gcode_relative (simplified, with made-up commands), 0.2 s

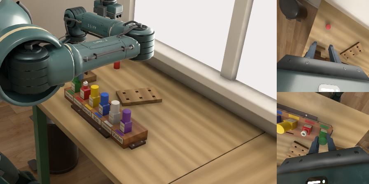R 343 83 97, 0 0 -100, -52 85 0, 25. L 566 229 166, 0 0 -100, 23 -97 0, 40. Base. Camera -242 -943 699, 57 67 -49, 79 -61 7

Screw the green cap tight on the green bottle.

T1 G91 G1 X-0.1 Y-0.1 Z-1.0 A0.0 B0.2 C-21.6 S0.0
